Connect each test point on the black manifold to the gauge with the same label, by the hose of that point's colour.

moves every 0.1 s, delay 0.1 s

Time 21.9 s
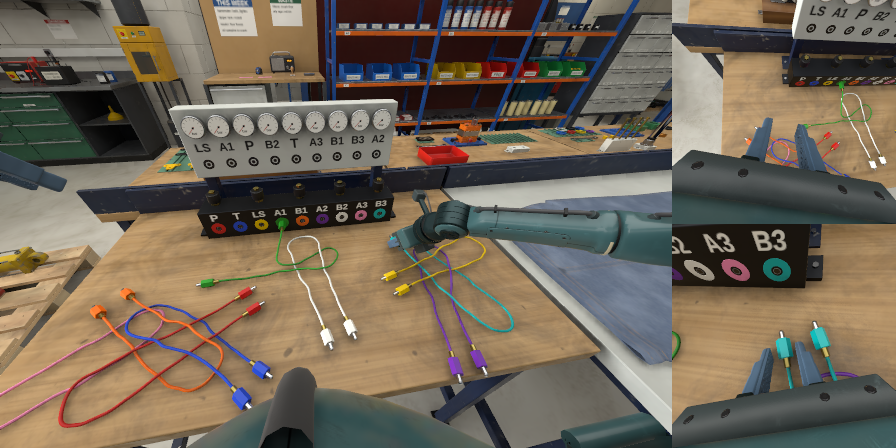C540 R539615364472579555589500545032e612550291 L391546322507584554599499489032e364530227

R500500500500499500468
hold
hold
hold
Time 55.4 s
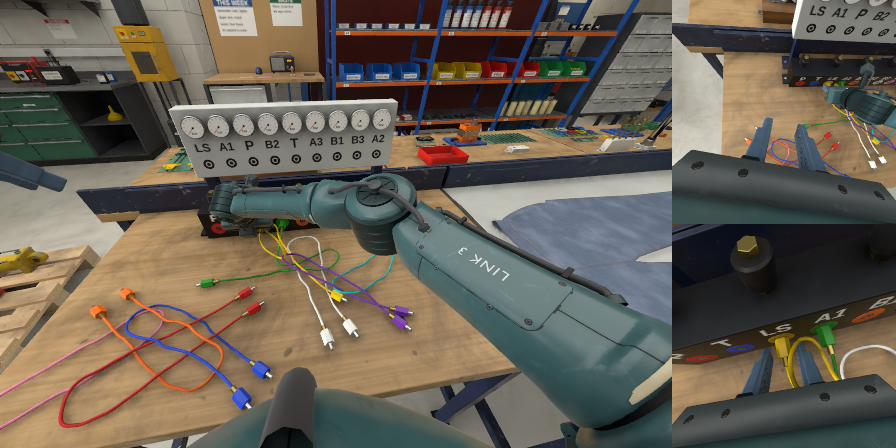C540 R442608371492580560599500512032e513548307 L391546322507584554599499489032e364530227

R500497498
R500494496
R501489493
R502486489
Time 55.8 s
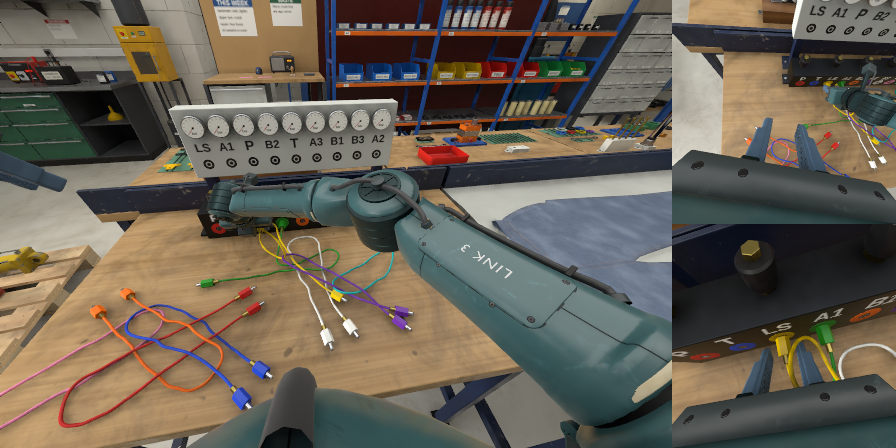C540 R442605369492580560599500512032e514546307 L391546322507584554599499489032e364530227

R502482487e507480504
R502480485499500500500e507481504
R504479484496500499500e508481503
R506479483493500499500e511483503
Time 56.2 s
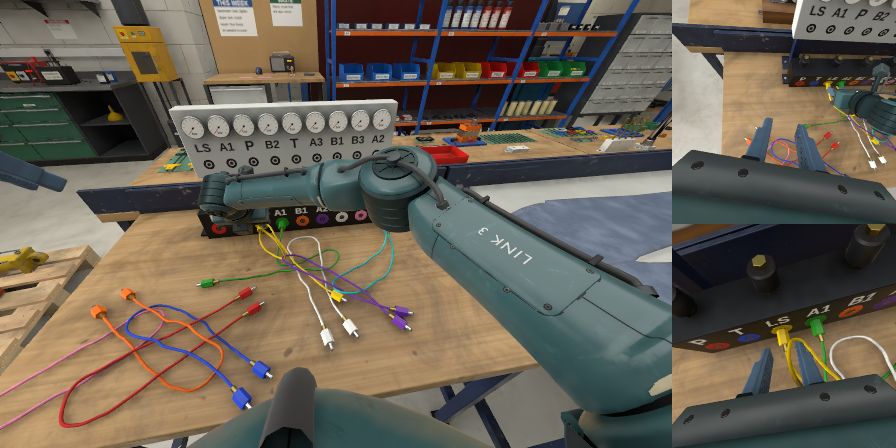C540 R443599364493580559599500512032e517540309 L391546322507584554599499489032e364530227

R508478481490499499500
R510478480487499498500
R513479479485499498500
R515480478485499498500
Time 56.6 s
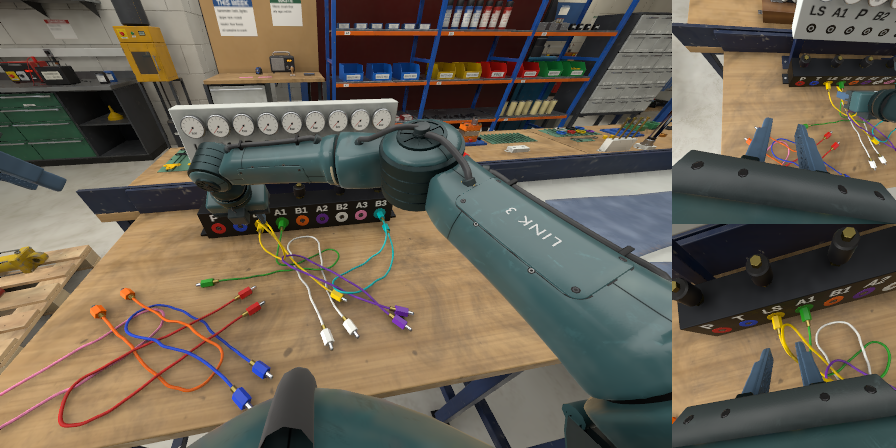C540 R447589356494588547599500513032e522533310 L391546322507584554599499489032e364530227

R519482478485499498500
R521484479485500498500
R522486480485500498500
R520487482487500498500
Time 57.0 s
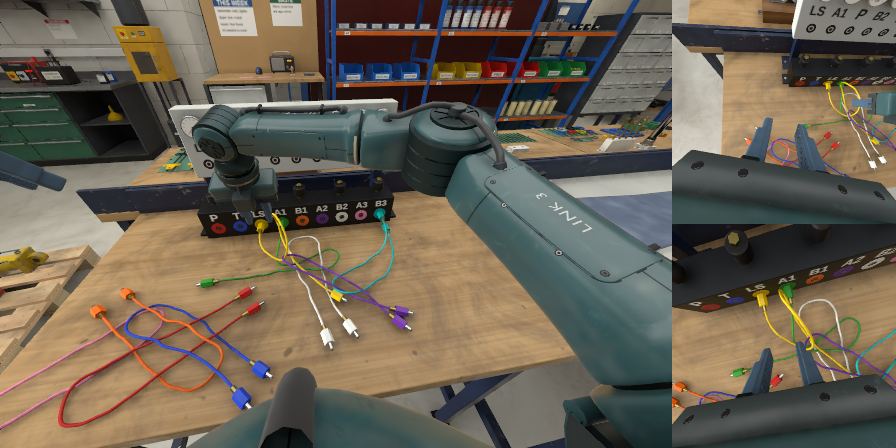C540 R456581346496597524599500514032e531529313 L391546322507584554599499489032e364530227

R515490486490500498500
R510493491493500498500
R505498495
hold
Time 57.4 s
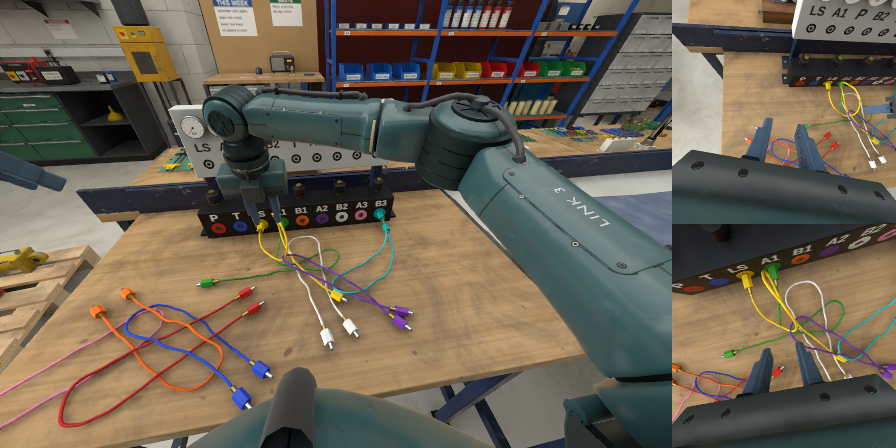C540 R461578341498599514599499514032e534528314 L391546322507584554599499489032e364530227

R500500500
hold
R501500500 L502500500500501501492
R508498501501500501500e510496502 L509503499499503501500
R519495502502499501500e523492503 L519506498499506501500
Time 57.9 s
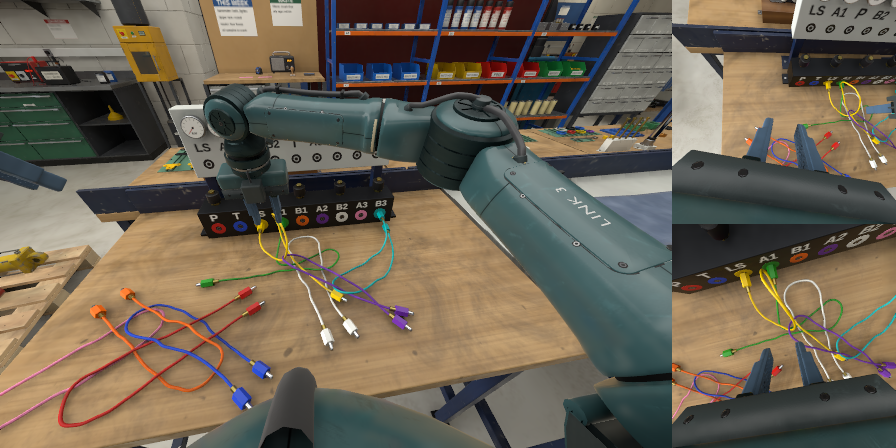C540 R461578341499599514599499514032e534528314 L392546322507584554599500488026e364530227

R536490503504498501500 L535512496498512501500
R550486504505497501500 L550517494497518501500e503489508
R559484505506496502500 L560519492496522501500e504486513
R562483505506496502500 L562520490496523502500e506484518
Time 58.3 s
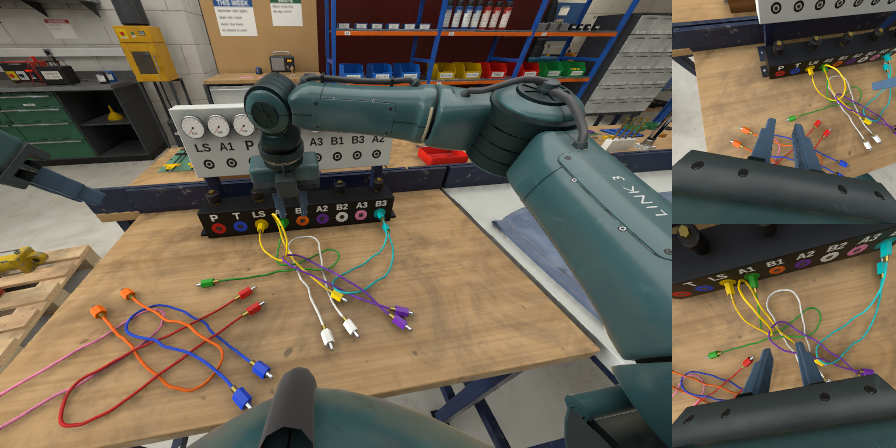C540 R478573342496598520598500518032e550524315 L408551320516586549595501469024e365528230

R563482505506496501500 L563522489496523502500
R563481504506496501500 L562522489496524502500
R564482504506495501500 L562522488496524502500
R563482505506496501500e559501473 L561522488496524503500e517481537
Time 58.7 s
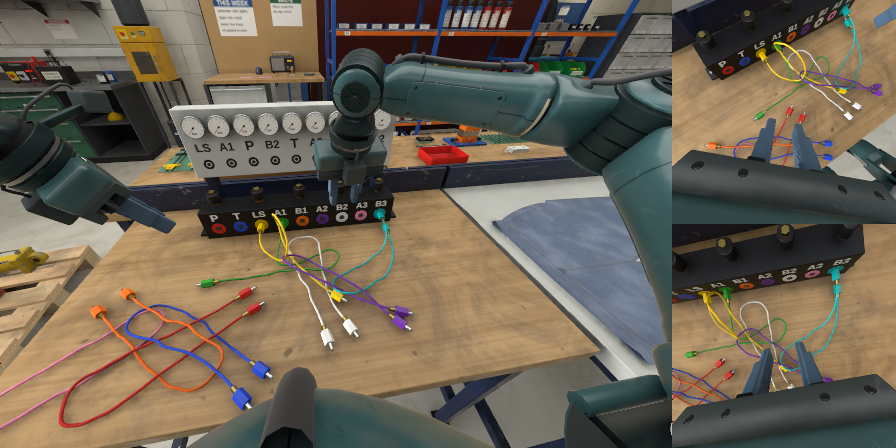C540 R504566344492595529597501524032e577522311 L434560316527589537579501439024e368521239

R563481504507496501500e556503468 L561523487496525503500e522480541
R563481503506496502500e553507465 L560523487497526503500e527483544
R563481504506496502500e549512462 L560523487498526503500e531487547
R563481504506496502500e544513460 L560523488498526504500e537490549
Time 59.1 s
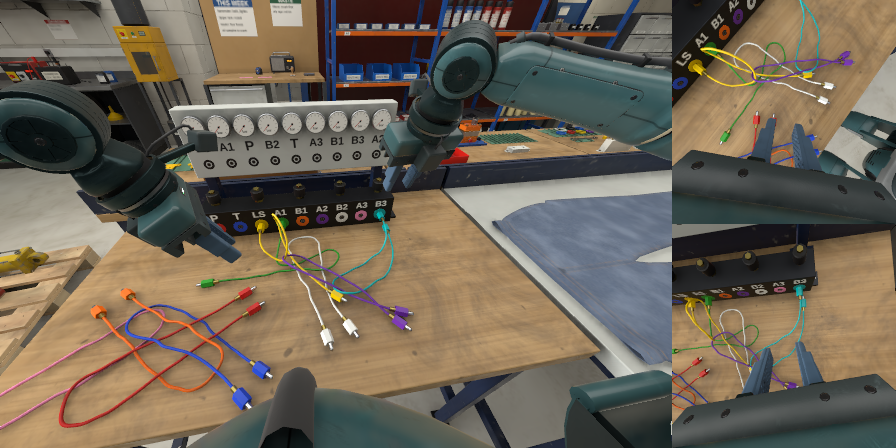C540 R530558346487592538595501530032e602524298 L460570311533592521552501414024e377513256

R562481503506496502500 L559523488498526504500e543494550
R562481503506496502500 L558523489498527505500e548498549
R560481503506496502500 L558524489499527505500e552502546
R555483502506496502500 L558524490500527505500e557507542
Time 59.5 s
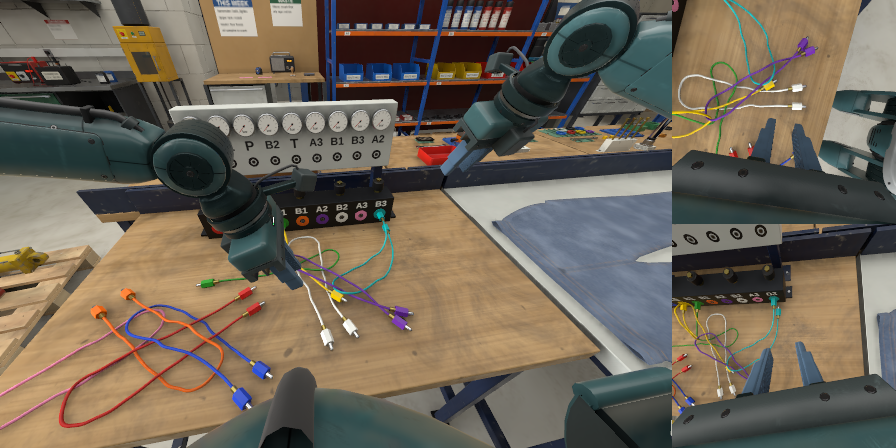C540 R559549348481587546593501537032e621532277 L488581305531595504511500401024e401511281

R542487502505497501500 L557524491501528505500e559511537
R528491501503498501500 L557524492501528505500e563516532
R514495501 L557525494501528505500e566519526
L557525495502528504500e567523520
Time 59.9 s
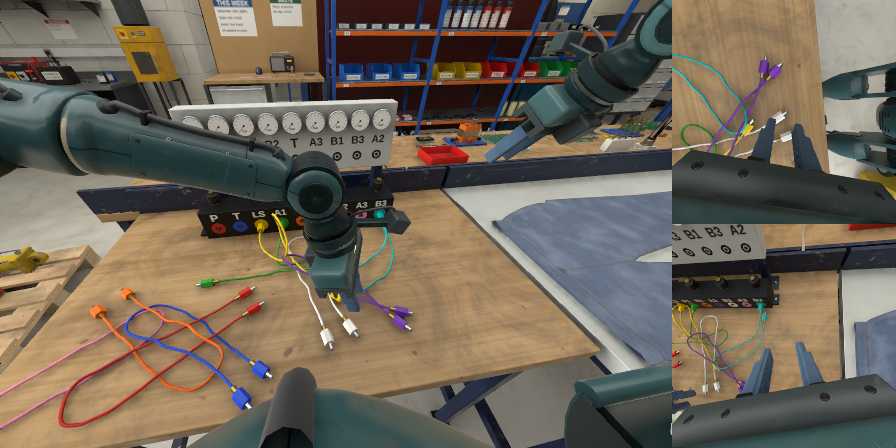C540 R572545348478584550592501540032e625535270 L509590302524597494475500403024e420515293

L555526496503528504500e566524513
L549527497503525504500e562524506
L537527499502518503500
L523526501502512501500
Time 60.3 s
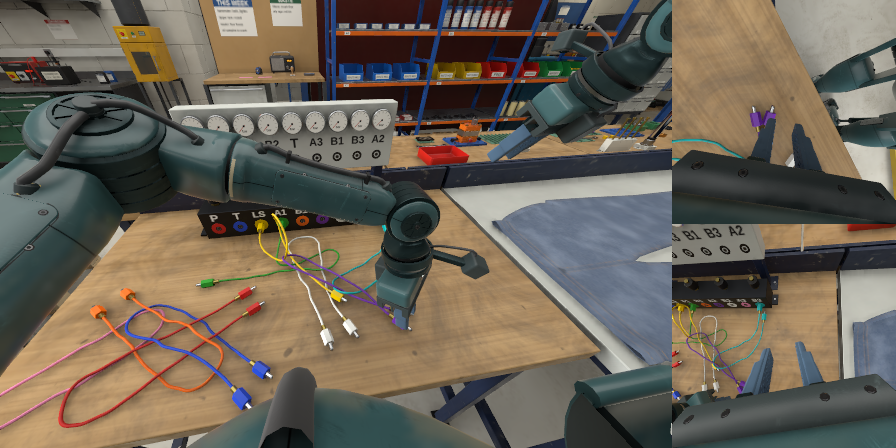C540 R572545348478584550592501539032e625535269 L532602300514598489439500421024e452527299

L510521502
L503513501
L500506500500500500500
hold
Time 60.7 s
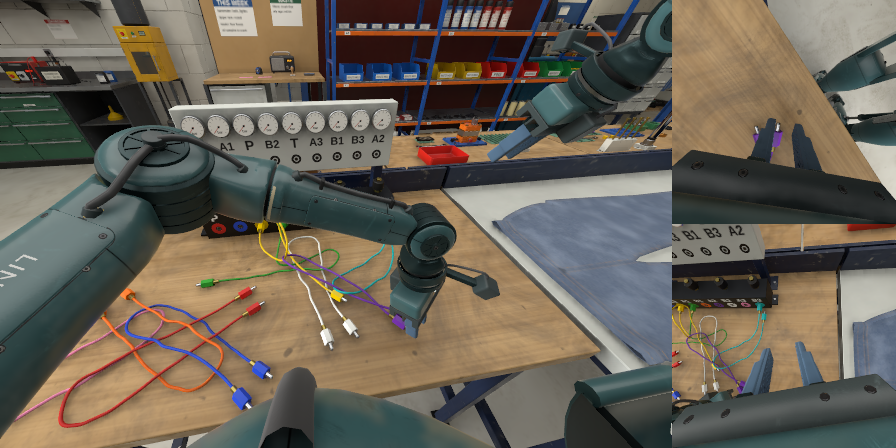C540 R572545348478584550592501539032e625535269 L535608300514598489435501424024e456531299

hold
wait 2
L500504502
L501510504500501500500
L501516504
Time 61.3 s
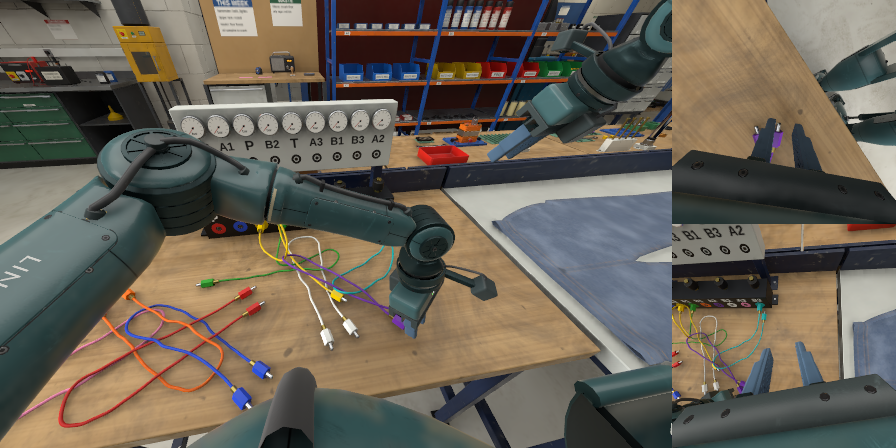C540 R572545348478584550592501539032e625535269 L535610301513598489435500424024e456532299

L501519503
L501516502e505507500
L501511501
L500505500
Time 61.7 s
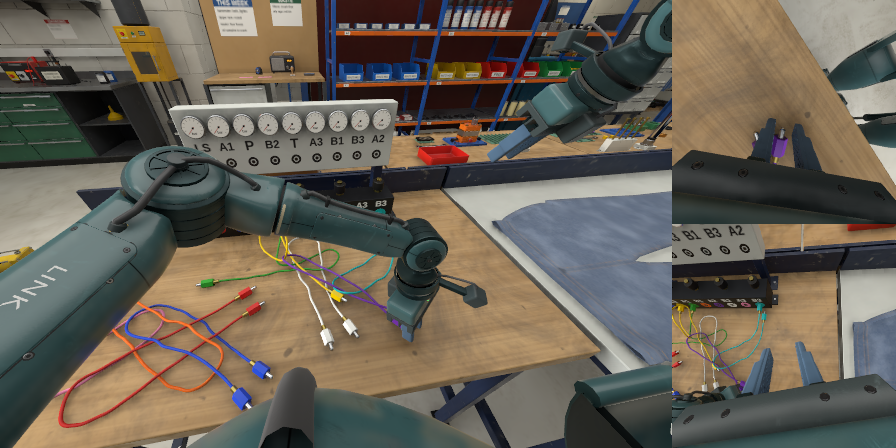C540 R572545348478584550592501539032e625535269 L535617302513598489434500425024e458536299

hold
hold
L500500500500501500476
hold
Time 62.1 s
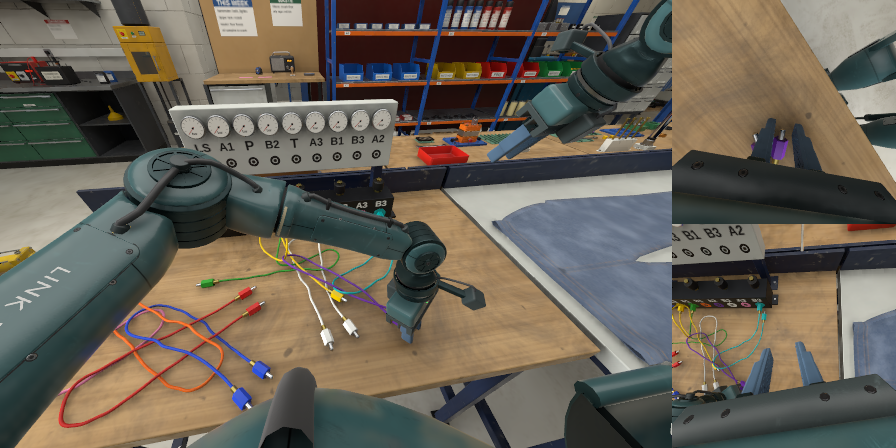C540 R572545348478584550592501539032e625535269 L535617302513598489434500425024e458537299

hold
hold
hold
hold
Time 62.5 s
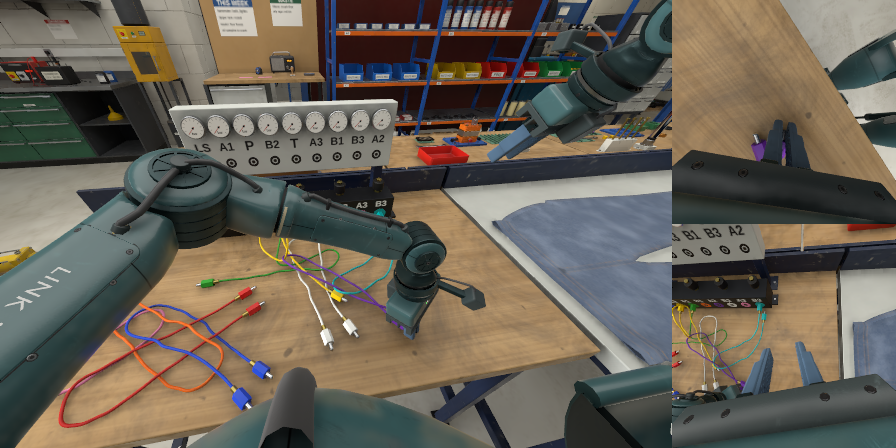C540 R572545348478584550592501539032e625535269 L535617302513598489434500425006e458537299

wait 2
L503499496
L506499491
L511500485e509503498
L513500482e511507498
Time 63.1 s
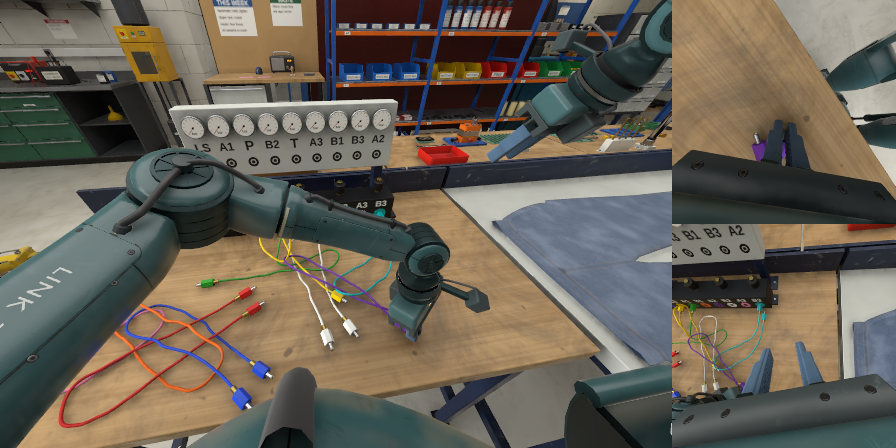C540 R572545348478584550592501539032e625535269 L537617299513598489434500425006e460537299

L512499483e510506498
L508499487e507505499
L504500493e505501499
Le503499499
